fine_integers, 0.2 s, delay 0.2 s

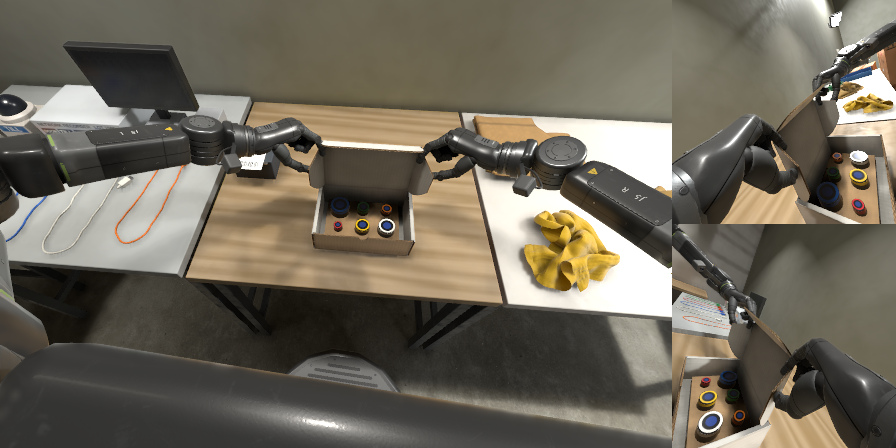R 523 -123 997, 9 59 -80, 53 66 54, 15, tips 11 26 123, 15 68 125, 7 43 72, -10 41 64, -22 39 57. L 512 123 996, 13 -59 -80, -60 60 -53, 19, tips 15 -23 125, 15 -70 125, 6 -43 74, -10 -40 66, -21 -39 60. Base. Head 8 57. Camera 64 10 1448, 54 8 -84, 14 -99 0
52350,-12277,99671,-8391,-27757,-9456,1470,1087,2579,12342,1528,6769,12459,654,4330,7170,-971,4051,6382,-2164,3928,5738,51182,12298,99645,9805,-27331,9619,1851,1470,-2321,12463,1481,-7002,12487,640,-4343,7442,-1021,-4031,6631,-2138,-3908,5979,0,0,0,1416,9925

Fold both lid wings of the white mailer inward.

51558,-11631,99746,-9108,-26593,-12511,1376,1479,2564,12372,1541,6721,12509,654,4329,7111,-976,4068,6361,-2140,3929,5740,50539,11703,99765,10045,-26498,12842,1374,1699,-2919,12314,1491,-6702,12431,638,-4344,7338,-1025,-4031,6534,-2099,-3908,6001,-1,1,-1,1443,9906
